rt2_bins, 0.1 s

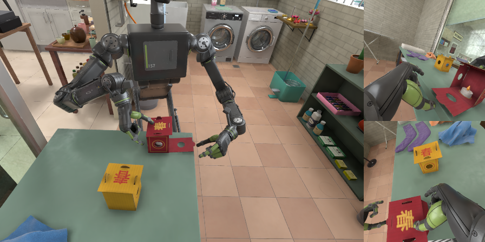R 456 -127 99, 13 73 -67, 72 -53 -44, 51, tips 15 1 125, 15 92 125, 6 43 74, -10 40 66, -21 39 60. L 523 84 20, -7 -91 -41, -90 24 -36, 55, tips 15 1 124, 15 -94 125, 6 -44 74, -10 -40 66, -21 -39 60. Base. Camera 1010 -165 619, -73 24 -64, 26 96 6

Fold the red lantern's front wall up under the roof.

0 128 128 128 128 128 128 122 128 128 128 128 128 128 128 128 128 128 128 128 128 128 128 128 126 128 128 128 128 109 128 128 128 128 128 128 128 128 128 128 128 128 128 128 128 128 128 128
